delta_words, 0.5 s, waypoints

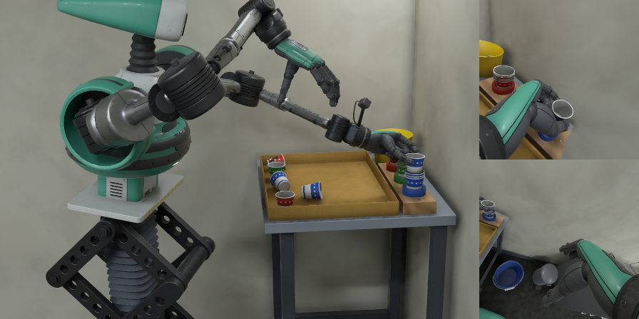R 133 361 1485, 0 100 0, 96 0 -28, 96, tips 15 -12 123, 21 106 124, 4 106 125, -13 107 122, -28 104 102. L 446 612 1788, 67 49 -56, -64 0 -77, 24, tips 15 -19 124, 15 -73 125, 6 -44 67, -10 -42 59, -22 -41 53. Base. Camera 748, -1 32 95, 100 4 0

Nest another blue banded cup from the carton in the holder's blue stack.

R right 0 L down 27 open 4t500503500i500497500m500500500r500500500l500500500 B500500500
